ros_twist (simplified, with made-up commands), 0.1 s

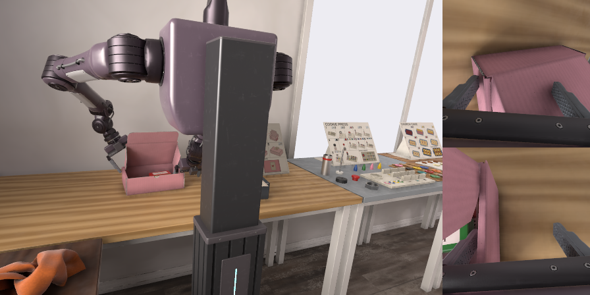R 469 -45 838, 64 4 -77, 6 -100 -1, 109. L 537 202 897, -11 -53 -84, 4 -85 53, 110. Base. Camera -650 268 1261, 89 -39 -23, -38 -92 6

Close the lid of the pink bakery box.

right_twist: {linear: {x: 0.000, y: 0.015, z: 0.000}, angular: {x: 0.00, y: 0.00, z: 0.00}}
right_gripper: {position: 0.110}
left_twist: {linear: {x: 0.000, y: 0.000, z: 0.000}, angular: {x: 0.00, y: 0.00, z: 0.00}}
left_gripper: {position: 0.110}
cmd_vel: {linear: {x: 0.000, y: 0.000}, angular: {z: 0.00}}
